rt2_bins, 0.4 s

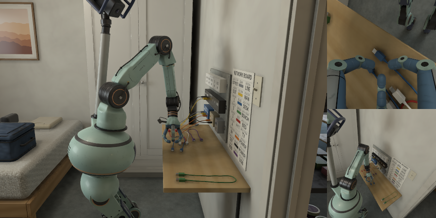R 301 18 838, -16 -53 -83, 25 79 -55, 28, tips 0 -22 132, 19 11 133, -19 11 133. Base. Camera -144 -1226 1344, 29 93 -23, 96 -30 1

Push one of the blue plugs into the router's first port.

0 123 117 114 128 128 115 205 128 128 128 128 128 128 128 128 128 128 128 128
